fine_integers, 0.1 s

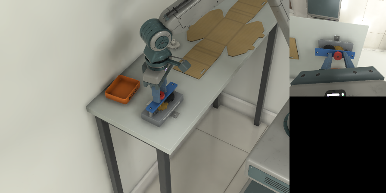R 464 233 79, 0 0 -100, -23 97 0, 37. Camera -96 917 961, 48 -52 -71, -79 -61 -8
46435,23319,7938,-3565,31170,-27,3662

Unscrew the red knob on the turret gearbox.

46442,23326,8227,1083,31358,-39,4153
